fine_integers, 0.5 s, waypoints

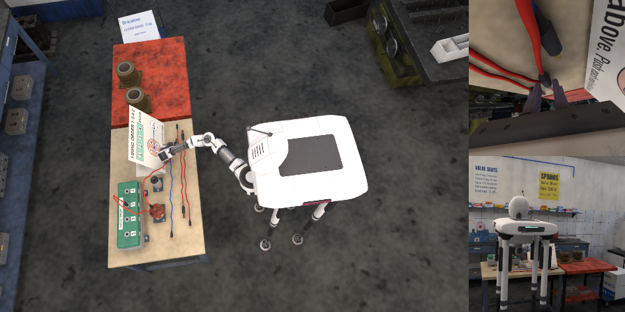R 715 -475 29, -18 -67 -72, 97 -24 -2, 22. Base. Camera 352 579 2018, -2 -42 -91, -99 12 -3
71455,-47534,2882,20097,15884,-8293,2217,0,0,0

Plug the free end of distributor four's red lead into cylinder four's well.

71415,-47752,1904,20003,15958,-8262,17,12,4,1
